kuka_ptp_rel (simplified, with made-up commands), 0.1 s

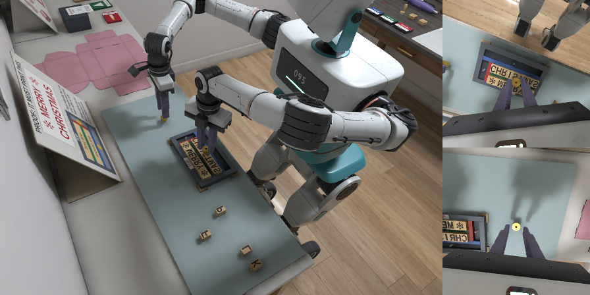R joints 101 59 -102 106 -85 86 -133, 445 -297 864, 0 0 -100, -2 -100 0, 38. L joints 112 0 -108 91 -67 73 116, 391 -64 884, 1 0 -100, -53 85 0, 24. Torso joints 288. Base. Camera 692 503 1626, -35 -56 -75, -88 47 7

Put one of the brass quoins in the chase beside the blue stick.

L: PTP_REL {A1 0.59, A2 -1.34, A3 -0.09, A4 0.65, A5 0.48, A6 -0.85, A7 5.79}
L: GRIP(21.1)
